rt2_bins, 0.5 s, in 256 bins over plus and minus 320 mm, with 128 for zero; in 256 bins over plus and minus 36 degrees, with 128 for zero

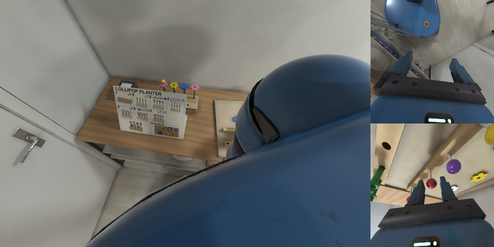R 143 -699 78, 8 -41 -91, 98 20 0, 40. L 137 215 113, 0 0 -100, 0 100 0, 94. Base. Camera 84 -39 864, 41 -29 -87, -58 -82 0

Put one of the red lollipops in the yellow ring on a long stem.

0 128 128 128 128 128 128 255 128 128 128 128 128 128 0 128 128 128
